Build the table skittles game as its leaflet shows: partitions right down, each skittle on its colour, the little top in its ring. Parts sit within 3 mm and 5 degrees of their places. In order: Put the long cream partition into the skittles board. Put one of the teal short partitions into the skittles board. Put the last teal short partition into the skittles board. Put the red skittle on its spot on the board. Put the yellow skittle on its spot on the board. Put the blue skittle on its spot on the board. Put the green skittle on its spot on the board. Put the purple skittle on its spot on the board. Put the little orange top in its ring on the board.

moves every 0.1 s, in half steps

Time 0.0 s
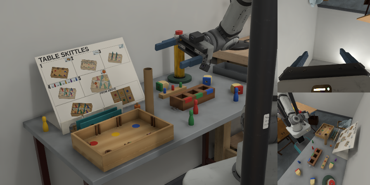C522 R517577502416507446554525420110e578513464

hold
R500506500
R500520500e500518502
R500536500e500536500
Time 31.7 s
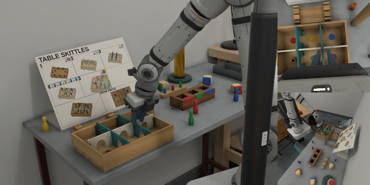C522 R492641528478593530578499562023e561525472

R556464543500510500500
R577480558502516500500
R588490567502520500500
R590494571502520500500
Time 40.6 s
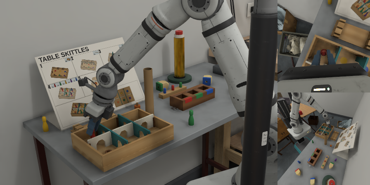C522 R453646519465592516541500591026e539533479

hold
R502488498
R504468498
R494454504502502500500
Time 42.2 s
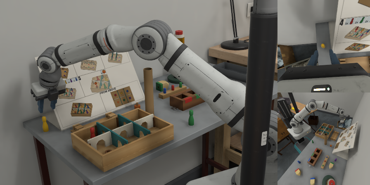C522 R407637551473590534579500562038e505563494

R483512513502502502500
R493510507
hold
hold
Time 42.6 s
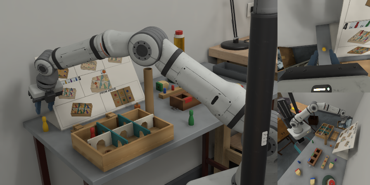C522 R405639553473590535579500561038e503566495

hold
hold
hold
R496512504500500498500
R491528511
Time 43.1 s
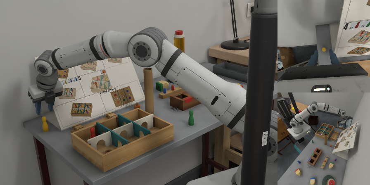C522 R404641554474590535579499561038e503567496

R489542515
R489546515
R493538511
R495530508
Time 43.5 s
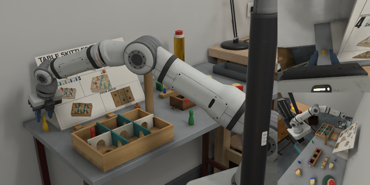C522 R402649557474590535579499561038e500573498

R498514504
hold
hold
R500498498502500500462
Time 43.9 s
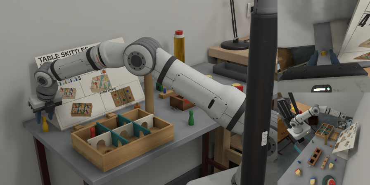C522 R402651557474590535579499561038e499574498

hold
hold
hold
hold
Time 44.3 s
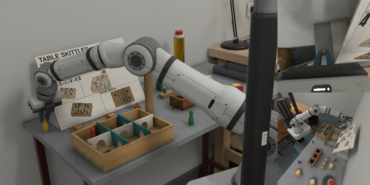C522 R402651557474590536579499561014e499574498

hold
hold
hold
R500480500
R500456500
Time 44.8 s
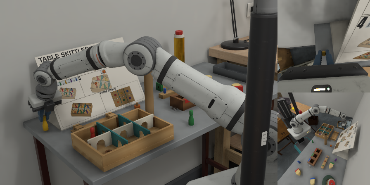C522 R402650557474590536579499561014e499574498

R500426500
R504410500
R514410495498498500500
R531422489500494500500
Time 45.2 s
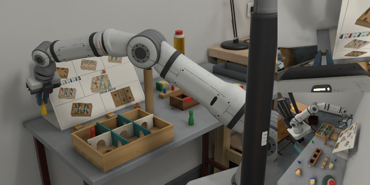C522 R404631556473590535579499562014e502568497

R556446479500490500500
R580462471500488500500
R595480466500488500500
R601494465500486498500
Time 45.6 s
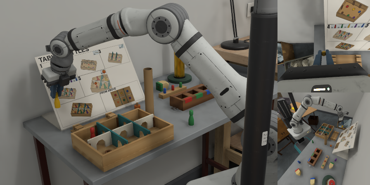C522 R421624550470589533573499569014e517550492

R603502465500486498500
R603502465498486498500
R603500463498486498500
R601502465500486498500
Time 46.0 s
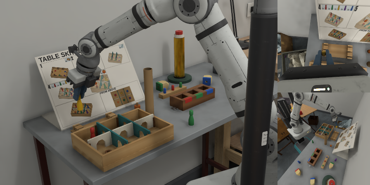C522 R443624543467590529565499576014e535536485

R601502465500486500500
R601502465500486500500
R598506468500488498500
R588512468500490498500
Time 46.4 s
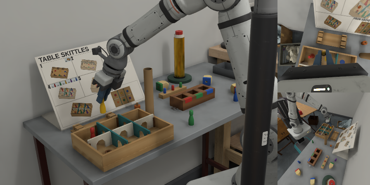C522 R463625536464589526557499582014e551528478

R562520479
R539522487
R516522495498498498500
R506516497
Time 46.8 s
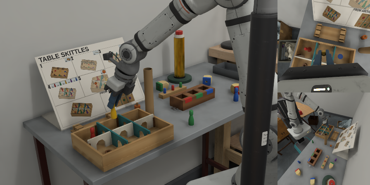C522 R471630533464590525556499583014e557526475

R502508500
hold
hold
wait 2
R500514500
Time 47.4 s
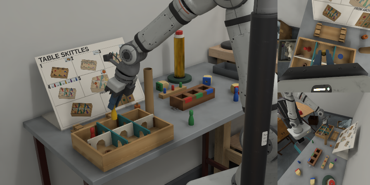C522 R471630533464590525556499583014e557526476

R500530498502500500500
R498548498
R500554500
R500552500
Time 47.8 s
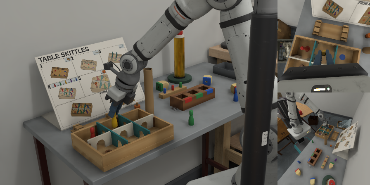C522 R471638533464590526555499583014e552528478

R500540500
R500526500
R502516500
R502508500
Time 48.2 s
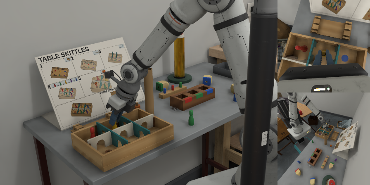C522 R471645533464590525555499583014e549529481

hold
R500504500500500498500
hold
hold
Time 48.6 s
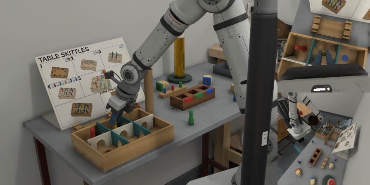C522 R471646533464590526555498583014e548529481

R500500500500500500500
hold
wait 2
R500500500500500500516
hold
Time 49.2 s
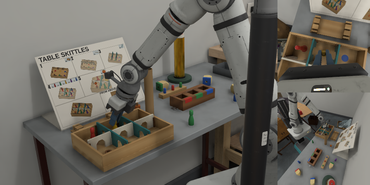C522 R471646533464590526555498583016e549529481

hold
hold
R500498500
R502484498
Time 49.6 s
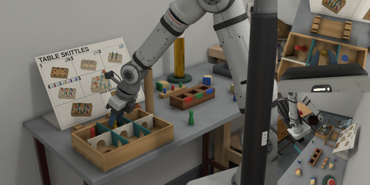C522 R471646533464590526555498583030e549529481

R508468497
R524456504500502500500
R543456514500506500508
R567470532500512500500
